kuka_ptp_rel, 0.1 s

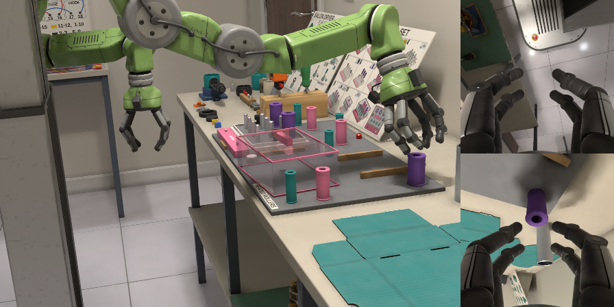R joints -6 22 31 48 10 -112 17, 648 -252 881, 18 -43 -88, 92 38 0, 41, tips 19 -28 147, 18 29 146, -18 29 147, -18 -28 146. L joints -14 -63 17 139 143 114 142, 140 182 821, 0 0 -100, -96 26 0, 40, tips 18 28 147, 18 -28 147, -18 -28 147, -18 28 147. Torso joints 725. Base. Camera 51 -1343 1245, 18 94 -29, 98 -21 -6

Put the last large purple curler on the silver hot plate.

R: PTP_REL {A1 0.02, A2 0.06, A3 -0.59, A4 -0.25, A5 -0.51, A6 1.01, A7 -0.17}
R: GRIP(39.5)
R: SET_thumb({thumb_x 0.0, thumb_y 2.0, thumb_z 0.0})
R: SET_index({index_x 0.0, index_y -1.0, index_z 0.0})
R: SET_middle({middle_x 0.0, middle_y -1.1, middle_z 0.1})
R: SET_ring({ring_x 0.0, ring_y 1.5, ring_z 0.0})
L: GRIP(40.4)
